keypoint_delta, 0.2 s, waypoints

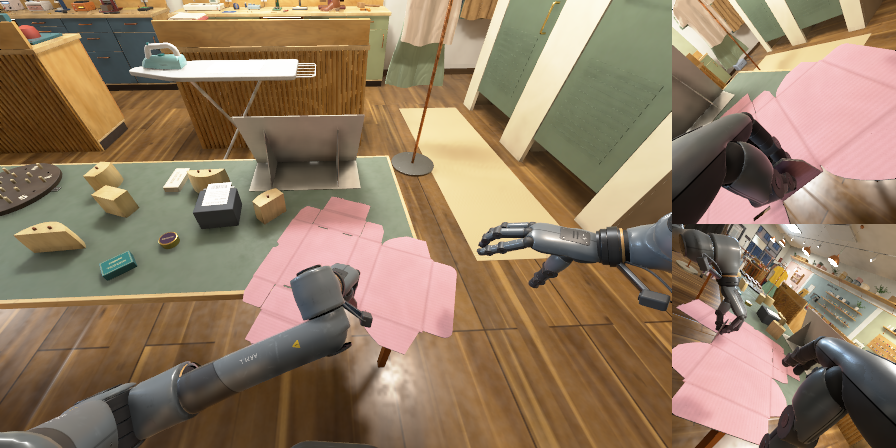R 353 443 317, -28 94 19, -79 -34 51, 96, tips 17 -13 122, 29 106 123, 6 107 125, -18 107 121. L 23 577 313, -1 100 0, -39 -1 -92, 0, tips 17 -39 123, 24 -53 125, 6 -53 124, -13 -52 121. Base. Head 3 46. Camera 626, 0 72 70, 100 0 0

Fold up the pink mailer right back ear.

R500500500t499500500i500500500m500500500r500500500 L504500500500500500499500500t504479491i499513494m500504498r500504498 B500500500
